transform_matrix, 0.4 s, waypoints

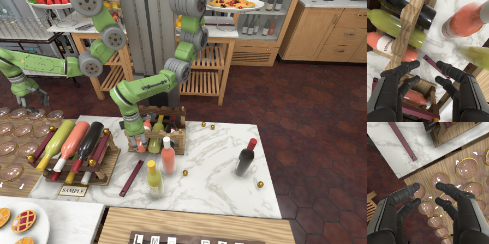R 265 -510 207, 0 0 -100, 91 -42 0, 31, tips 18 -23 146, 18 24 146, -18 23 147, -18 -23 146. L 420 13 179, 0 1 -100, 91 42 0, 32, tips 18 24 147, 18 -24 146, -18 -24 147, -18 24 147. Base. Camera 886 233 809, -69 -5 -73, -7 100 0
right matrix: 0.419 0.908 0.001 0.265 0.908 -0.419 0.001 -0.510 0.002 0.000 -1.000 0.207; gripper: 0.031; thumb: 0.018 -0.023 0.146; index: 0.018 0.024 0.146; middle: -0.018 0.023 0.147; ring: -0.018 -0.023 0.146
left matrix: -0.425 0.905 -0.004 0.420 0.905 0.425 0.006 0.013 0.007 -0.001 -1.000 0.179; gripper: 0.032; thumb: 0.018 0.024 0.147; index: 0.018 -0.024 0.146; middle: -0.018 -0.024 0.147; ring: -0.018 0.024 0.147
base: 0.000 0.000 0.000

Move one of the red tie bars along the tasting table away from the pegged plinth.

right matrix: 0.420 0.908 0.001 0.264 0.908 -0.420 0.001 -0.510 0.001 0.000 -1.000 0.207
left matrix: -0.776 0.631 0.001 0.485 0.631 0.776 0.007 -0.022 0.004 0.006 -1.000 0.141; index: 0.018 -0.024 0.147
